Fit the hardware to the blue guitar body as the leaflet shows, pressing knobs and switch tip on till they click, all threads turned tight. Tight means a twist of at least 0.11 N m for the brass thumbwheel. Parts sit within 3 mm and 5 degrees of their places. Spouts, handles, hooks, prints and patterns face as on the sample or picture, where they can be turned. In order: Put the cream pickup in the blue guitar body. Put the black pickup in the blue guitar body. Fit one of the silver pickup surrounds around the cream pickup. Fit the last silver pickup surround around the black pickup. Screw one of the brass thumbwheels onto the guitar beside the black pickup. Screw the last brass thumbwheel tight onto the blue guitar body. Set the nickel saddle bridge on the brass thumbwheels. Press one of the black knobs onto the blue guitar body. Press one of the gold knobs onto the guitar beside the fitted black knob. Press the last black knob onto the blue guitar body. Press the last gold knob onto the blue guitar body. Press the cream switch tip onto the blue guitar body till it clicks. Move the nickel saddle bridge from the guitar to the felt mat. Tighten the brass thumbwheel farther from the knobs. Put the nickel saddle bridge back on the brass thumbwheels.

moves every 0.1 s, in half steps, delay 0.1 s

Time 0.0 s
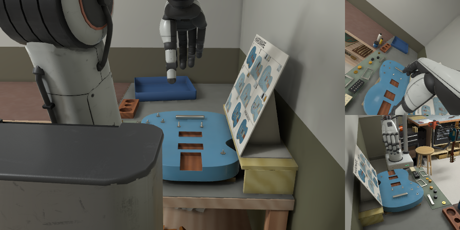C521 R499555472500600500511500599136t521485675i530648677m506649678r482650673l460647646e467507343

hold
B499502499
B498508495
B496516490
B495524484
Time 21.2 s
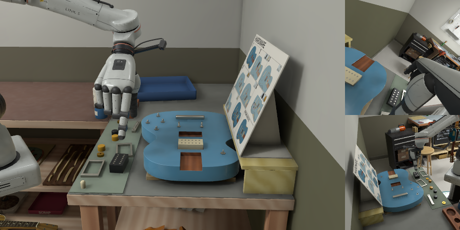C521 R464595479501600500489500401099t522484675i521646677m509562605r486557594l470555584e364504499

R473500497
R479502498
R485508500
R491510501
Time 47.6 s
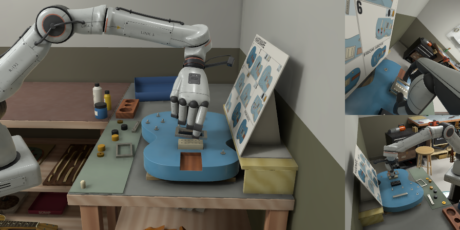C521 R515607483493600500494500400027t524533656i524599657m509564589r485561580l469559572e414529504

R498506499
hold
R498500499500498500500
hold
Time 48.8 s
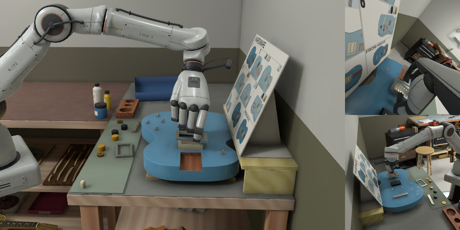C521 R515609483494600500495500400027t524533656i524599657m509564589r485561580l469559572e414528504

R496500500
R496504500
R496506500
R496504500
R496504498
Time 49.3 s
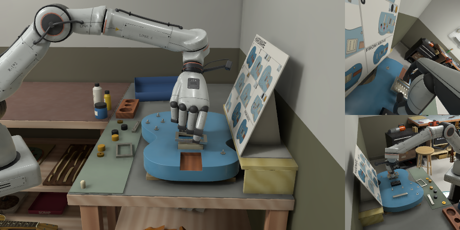C521 R514610483494600500495500400027t524533656i524599657m509564589r485561580l469559572e414528504

R496504498
R496506498
R498504499
R498506499500500496500t501512496i501490497
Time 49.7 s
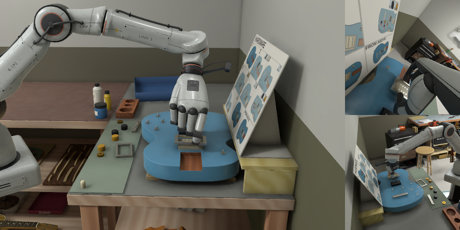C521 R514611483494600500495500400028t524533656i524599656m509564589r485561580l469559572e414528504

R496508500499500493500
R497496501499500502500
hold
hold
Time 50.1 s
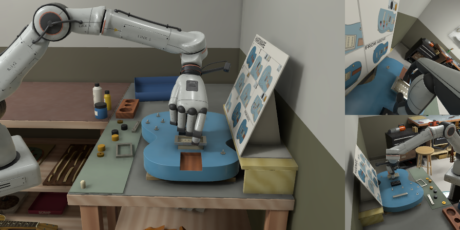C521 R514611483494600499496499400027t524533656i523599657m509564589r485561580l469559572e413528504

hold
hold
R498498499
R498496499
R498492499
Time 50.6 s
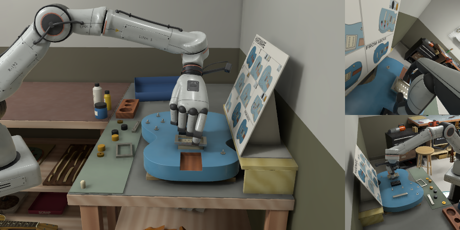C521 R514611482494600500495499400027t524533656i523599657m509564589r485561580l469559572e414528504

R498488499
R498486499
R497488501
R499492502501498503500
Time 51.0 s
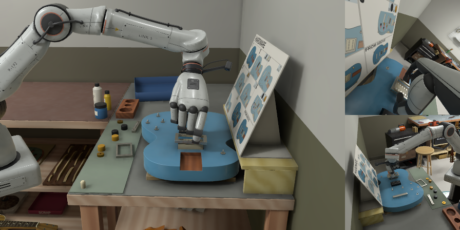C521 R514610482494600500495499400027t524533656i523599657m509564589r485561580l469559572e413528504

R499494502502498505500
R500498500
hold
R498498499500498500500
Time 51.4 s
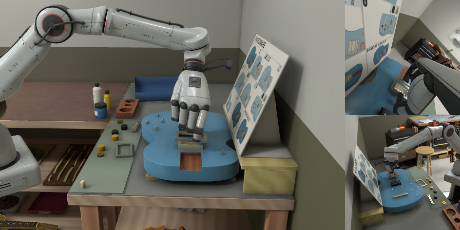C521 R515609483492600500496500400027t524533656i523599657m509564589r485561580l469559572e415529504

hold
hold
hold
R496502500499500497500
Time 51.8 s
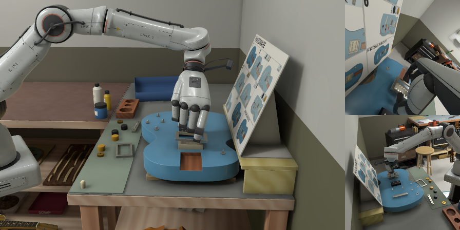C521 R515609482492600500497500400027t524533656i523599657m509564589r485561580l469559572e414529504

R496504500500500496500
R496504500
R496504498
R496504498
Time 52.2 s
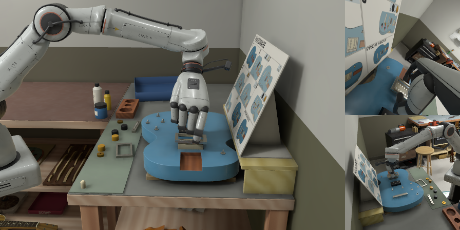C521 R514610483493600500497500400027t524533656i523599657m509564589r485561580l469559572e413528504

R496504498
R496504498
R498506499499500497500
R497506501500500496500
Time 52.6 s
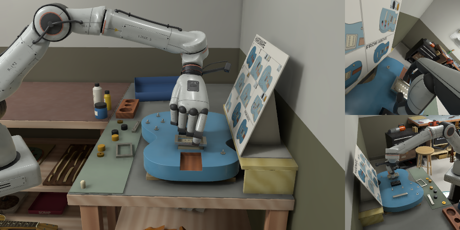C521 R514611482494600500497500400027t524533656i523599657m509564589r485561580l469559572e413528504

R497506503499500493500
R496504500499500491500
R496506500499500491500
R496506498501500494500
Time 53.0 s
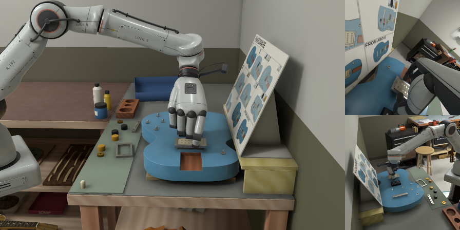C521 R514613482499600500497500400027t524533656i523599657m509564589r485561580l469559572e411526504

R498506499
R498506499
R498506499
R498498499
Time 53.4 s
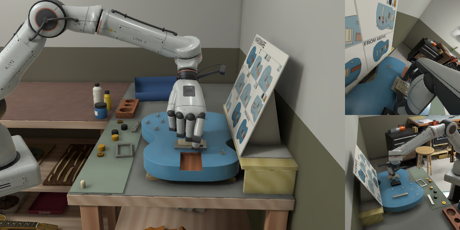C521 R514615482501600500497500400027t524533656i523599657m509564589r485561580l469559572e410525504

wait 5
Rt500511496i501490497
R497500501t500505499i500496499
Rt500500501i500501500
Rt499499501
R498488499t498498504i500502500
R496476500500502500500t500499501i500501500
R485464504500514500500t498498505i499504505m500499504r500499502l500499502
